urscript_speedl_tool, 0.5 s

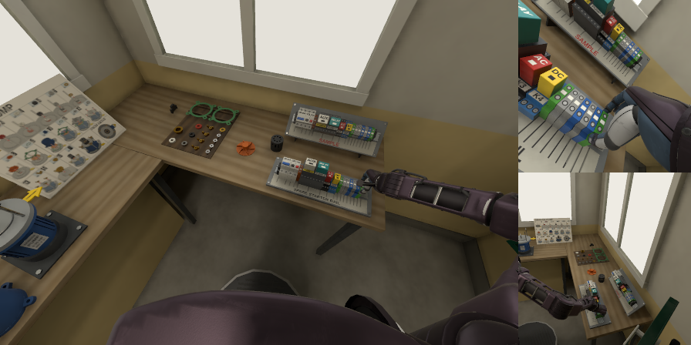R 387 607 349, -3 100 2, 34 -1 94, 23, tips 14 13 104, 13 60 105, 5 38 53, -8 36 47, -18 35 43. Base. Camera 666, 0 83 56, 100 0 0

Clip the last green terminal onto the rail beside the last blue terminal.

speedl(in_tool([-0.001, -0.003, 0.023, -0.01, 0.01, 0.00]), a=5)
rq_move(229)
set_thumb([0.000, 0.000, 0.000])
set_index([0.000, 0.000, 0.000])
set_middle([0.000, 0.000, 0.000])
set_ring([0.000, 0.000, 0.000])
set_little([0.000, 0.000, 0.000])
set_base([0.000, 0.000, 0.000])
